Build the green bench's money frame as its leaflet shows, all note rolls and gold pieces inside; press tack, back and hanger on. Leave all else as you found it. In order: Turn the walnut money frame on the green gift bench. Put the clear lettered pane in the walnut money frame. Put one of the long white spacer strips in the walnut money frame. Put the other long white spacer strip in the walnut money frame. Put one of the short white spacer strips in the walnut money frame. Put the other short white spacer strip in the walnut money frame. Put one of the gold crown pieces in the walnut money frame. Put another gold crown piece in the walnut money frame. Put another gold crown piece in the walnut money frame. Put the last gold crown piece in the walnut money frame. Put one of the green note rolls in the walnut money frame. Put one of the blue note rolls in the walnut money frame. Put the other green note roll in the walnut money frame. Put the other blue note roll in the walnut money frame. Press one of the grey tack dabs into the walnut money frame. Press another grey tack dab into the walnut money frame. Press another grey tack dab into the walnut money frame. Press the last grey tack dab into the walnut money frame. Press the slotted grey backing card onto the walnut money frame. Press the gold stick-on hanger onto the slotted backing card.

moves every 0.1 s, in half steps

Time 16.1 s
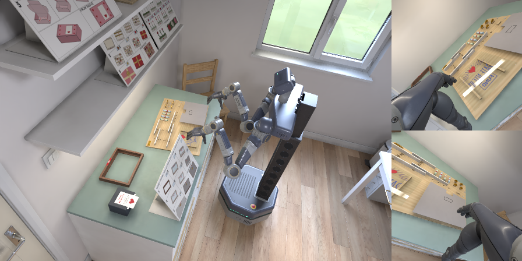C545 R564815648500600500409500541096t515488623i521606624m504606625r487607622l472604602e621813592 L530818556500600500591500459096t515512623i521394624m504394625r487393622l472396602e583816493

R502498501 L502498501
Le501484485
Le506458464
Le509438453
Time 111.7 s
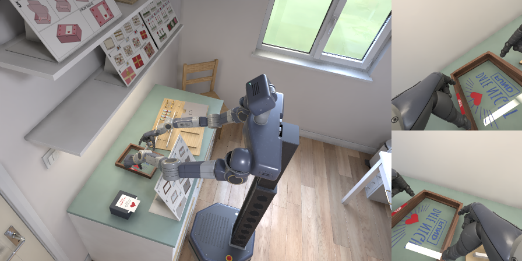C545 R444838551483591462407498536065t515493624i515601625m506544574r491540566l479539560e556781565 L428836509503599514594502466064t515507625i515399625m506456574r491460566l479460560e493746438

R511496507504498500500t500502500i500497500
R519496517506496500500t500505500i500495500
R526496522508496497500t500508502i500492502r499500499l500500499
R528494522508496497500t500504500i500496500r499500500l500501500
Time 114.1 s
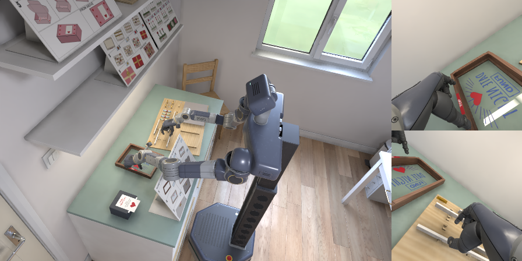C545 R477836583493600494402494519021t515521625i515569626m506543574r490540566l478539560e583787572 L428836509503599514594502466064t515507625i515399625m506456574r491460566l479460560e493746438

R526500522510496497500t500505500e517496509
R526500522508496497500t500505500i500495500e514500505
R526500520506496500500t500505500e516502501
R523500516506498500500t500505500e514500501 L504498498
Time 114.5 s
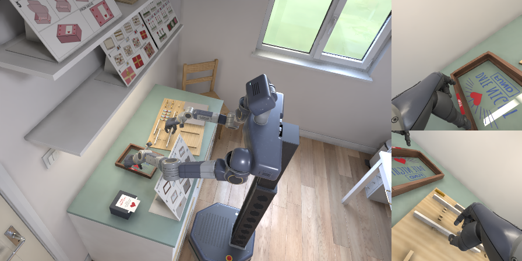C545 R482836588494600499401494516013t515526625i515565626m506543574r490540566l478539560e588787573 L428836509503599514594502466064t515507625i515399625m506456574r491460566l479460560e493746438

R515500509t500506499i500494499r500500499l500500499
Rt500503500i500499500r500500499l501500500
Rr499500500
Rr500500501
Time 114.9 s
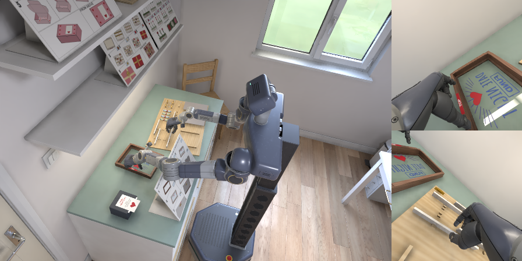C545 R483837589494600500401495516008t515530625i516563626m506543574r490540566l479539560e589788573 L429836509503599514594502466064t515507625i515399625m506456574r491460566l479460560e493746438

hold
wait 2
R500508500502498500500
R498518500
R496522498
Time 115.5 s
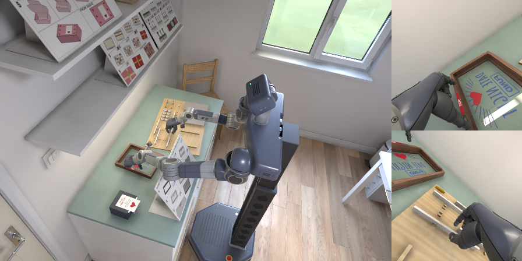C545 R483839589495600501401495515009t515530625i516563626m506543574r490540566l479539560e588788573 L429836509503599514594502466064t515507625i515399625m506456574r491460566l479460560e493746438

R498524498
R500522500
R500516498
R502508498
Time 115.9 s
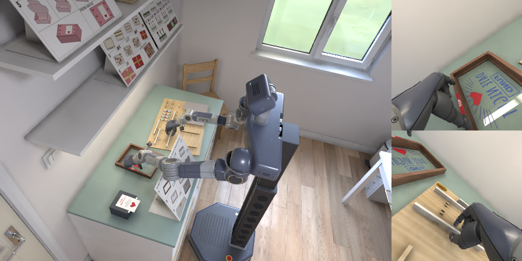C545 R482844589495600501401495515009t515530625i516563626m506543574r490540566l479539560e587788572 L429836509503599514594502466064t515507625i515399625m506456574r491460566l479460560e493746438

R502502498
hold
hold
Rt499506500i500495500
hold
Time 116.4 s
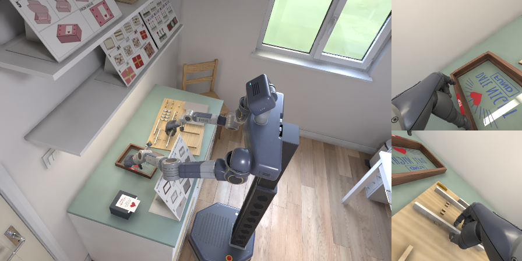C545 R482844589495600501401495515007t515531625i516562626m506543574r490540566l479539560e587788572 L429836509503599514594502466064t515507625i515399625m506456574r491460566l479460560e493746438

Rt500506500i501494500
Rt500506500i501494500
Rt500506500i500494500
Ri500494499
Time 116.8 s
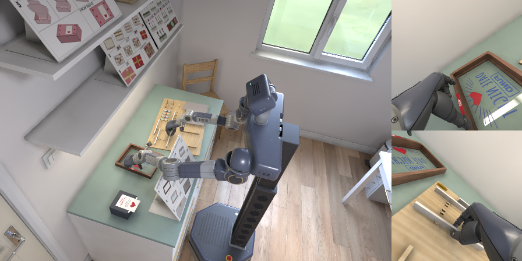C545 R482844589495600501401495515000t515537625i516556626m506543574r490540566l479539560e587788572 L429836509503599514594502466064t515507625i515399625m506456574r491460566l479460560e493746438

Rt501505498i501495498r500500499l500500499
Rt501509496i502491496m500500497r500500497l500500497
Rt501510496
Rt501511497i502490497m500500497r500500497l501500497
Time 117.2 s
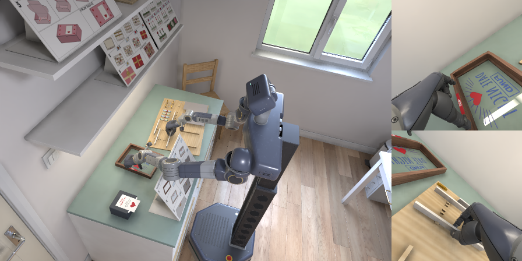C545 R482844589495600501401495515000t515538625i517555626m506544572r490540564l479539557e587788572 L429836509503599514594502466064t515507625i515399625m506456574r491460566l479460560e493746438

Ri501490497m500500497r500500497l501501497
Rm500500497r500500497
hold
R502496498m500500497r500500497l500500498 L502496498
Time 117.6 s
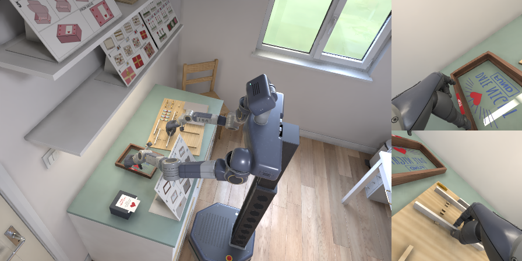C545 R482844589495600501401495515000t515538625i516555626m506544568r490540561l479540554e587788572 L429836509503599514594502466064t515507625i515399625m506456574r491460566l479460560e493746438

R502488498 L502480498
R502476498 L504458498e491468491
R502460498m500500497r500501498l500501498 L504432498e489448483
R502448498 L504416498e488442479
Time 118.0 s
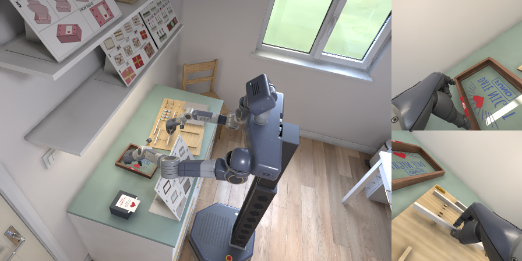C545 R482838589495600501401494515000t515539625i516555626m506544565r490541558l479541552e588788572 L428825509503599514594502466064t515507625i515399625m506456574r491460566l479460560e491739436

R502434498 L504426496e491454485
R502422498m500501498r499501499l500501499 L504448498
R502406500 L502474498
R502396498e487470537 L502492498
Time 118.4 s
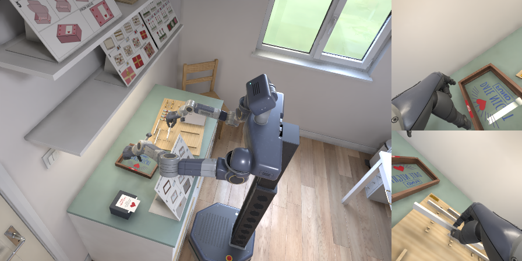C545 R482820589494600501401494515000t515539625i516555626m506545563r490542557l478542551e588784576 L429816509503599513594502466064t515507625i515399625m506456574r491460566l479460560e490731432

R500390498r500502499e483462541
R502390498e479458540
R502392496e477456538
R502400496e475456534
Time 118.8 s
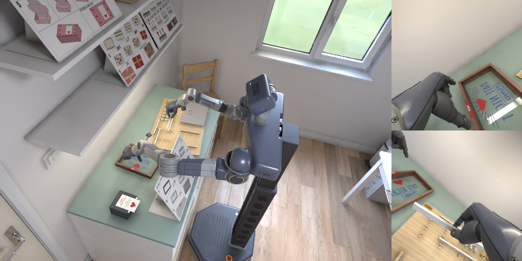C545 R482796589494600501401494515000t515539625i516555626m506545563r490543556l478542551e584776585 L429816509503599514594502466064t515507625i515399625m506456574r491460566l479460560e490731432

R502422496e478462526
R502448498
R502474498
hold
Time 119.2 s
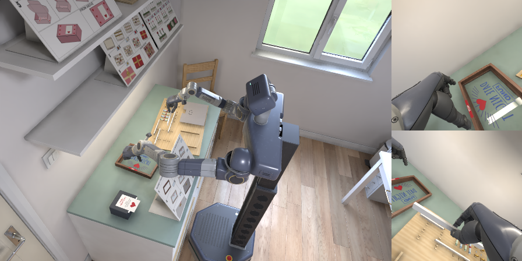C545 R482787589495600501401495515000t515539625i516555626m506545563r490543556l478542551e582770589 L429816509503599514594502466064t515507625i515399625m506456574r491460566l479460560e490731432

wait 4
R502500500
L502498496
hold
hold
hold
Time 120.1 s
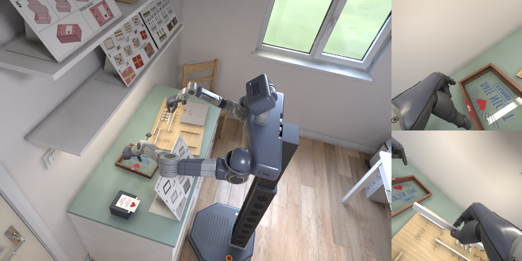C545 R482787589495600501401495515000t515539625i516555626m506545563r490543556l478542551e582770589 L428816508503599514594502466064t515507625i515399625m506456574r491460566l479460560e490731432

B500500503
B500501513
B501503528
B501505542
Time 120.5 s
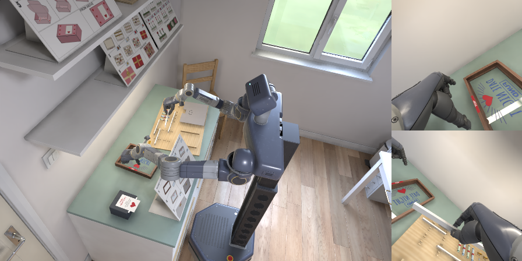C545 R476787582494600500401494510000t515539625i516555626m506545563r490543556l478542551e577770588 L427816498502599513596502471064t515507625i515399625m506456574r491460566l479460560e491731427

B501506553
B501507562
R502496496 B501508568
B500508572
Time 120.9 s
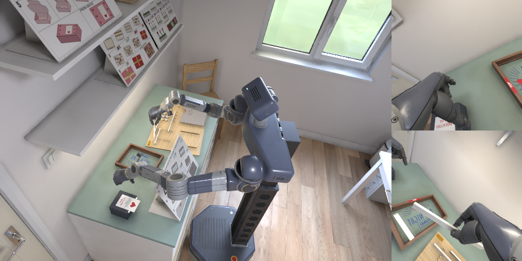C545 R455787552495600500401495490000t515539625i516555626m506545563r490543556l478542551e555770579 L423816461500599514600502490064t515507625i515399625m506456574r491460566l479460560e500731405

B500508572
B501508570
B501507564
B501506556
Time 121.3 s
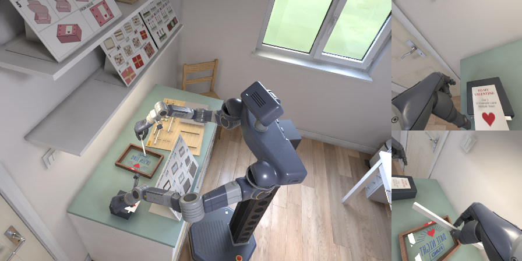C545 R441787518495600499405495470000t515539625i516555626m506545563r490543556l478542551e532770564 L429816422497599514599502511064t515507625i515399625m506456574r491460566l479460560e516731383

B501505545
B501504532
B500502517
hold
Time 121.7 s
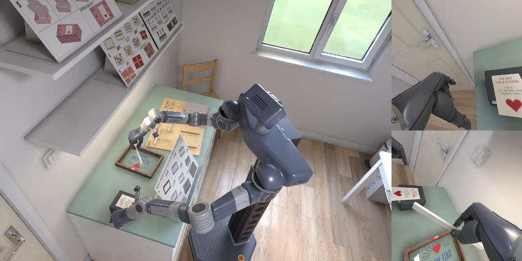C545 R437787503495600498408495462000t515539625i516555626m506545563r490543556l478542551e522770555 L433816407496599514598502519064t515507625i515399625m506456574r491460566l479460560e525731373

hold
hold
hold
hold
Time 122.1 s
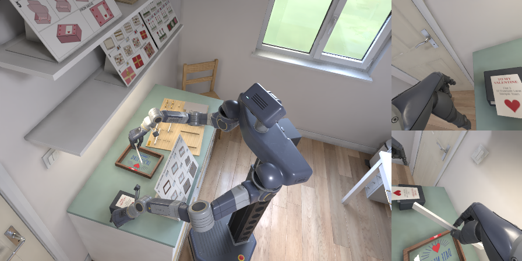C545 R437787505495600498408495462000t515539625i516555626m506545563r490543556l478542551e523770555 L433816408496599513598502519064t515507625i515399625m506456574r491460566l479460560e525731374

hold
hold
hold
R521498502500510500500
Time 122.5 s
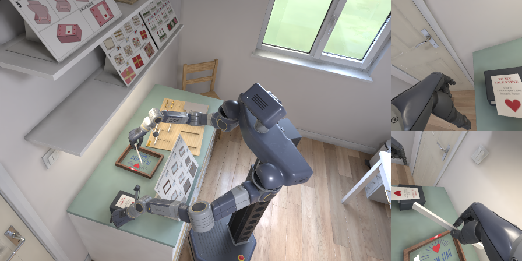C545 R438787504495600498407495463000t515539625i516555626m506545563r490543556l478542551e523770555 L433816407496599513598502519064t515507625i515399625m506456574r491460566l479460560e525731374

R541498503501520498500
R560498505500528496500
R571498506501532494500
R569500505501536494500
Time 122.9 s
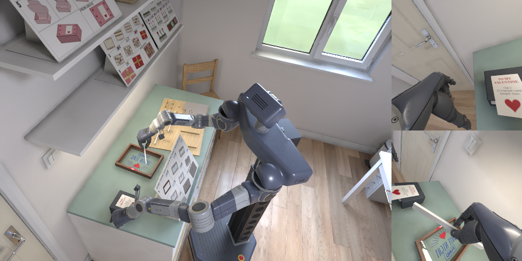C545 R451787506498600499401497484000t515539625i516555626m506545563r490543556l478542551e528775555 L433816407496599513598502519064t515507625i515399625m506456574r491460566l479460560e525731374

R562500506501538494500e513512495
R547500508501538494500e502506496
R532498507501536494500e491502491
R520500505501536494500e482500487
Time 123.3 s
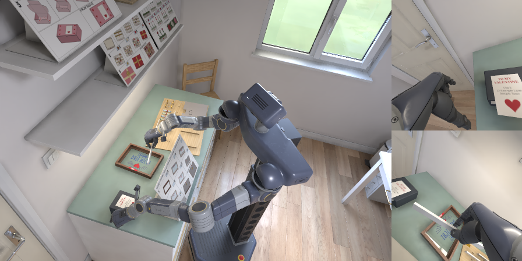C545 R460787507501600499401501513000t515539625i516555626m506545563r490543556l478542551e530778554 L433816407496599513598502519064t515507625i515399625m506456574r491460566l479460560e525731374

R512498508499536493500e478496487
R504498509498536495500e474496485
R500498509500538496500e472494484
R500500509498538495500e472492484
